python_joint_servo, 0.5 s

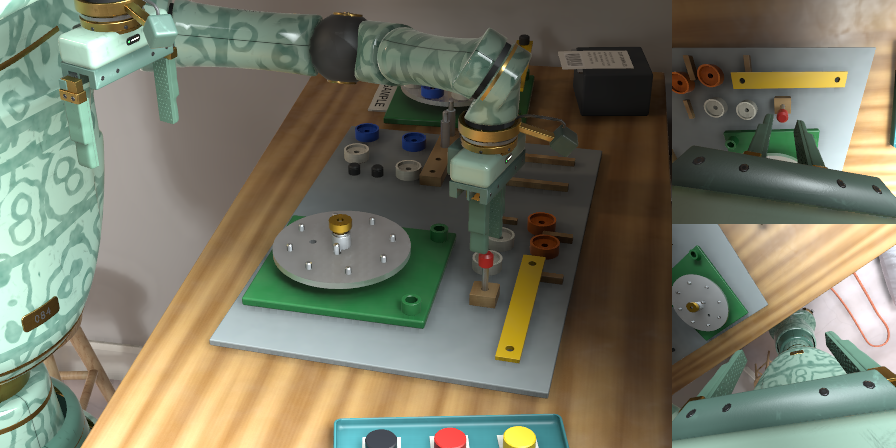R joints 137 12 -87 102 -90 113 -125, 349 12 294, 0 0 -100, 0 -100 0, 110. L joints 91 36 -65 66 121 -130 -102, 618 302 104, 1 0 -100, 7 -100 0, 30. Torso joints 268. Base. Camera 1135 -722 794, -50 70 -51, 82 57 -4
right.servo_j([2.391, 0.202, -1.513, 1.775, -1.569, 1.974, -2.184])
right.gripper.move(0.110)
left.servo_j([1.583, 0.628, -1.143, 1.157, 2.120, -2.263, -1.787])
left.gripper.move(0.030)
torso.move(0.268)
base.move(0.000, 0.000, 0.000)

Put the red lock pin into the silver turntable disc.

right.servo_j([2.391, 0.203, -1.513, 1.775, -1.569, 1.974, -2.183])
left.servo_j([1.536, 0.631, -1.132, 1.162, 2.064, -2.214, -1.808])
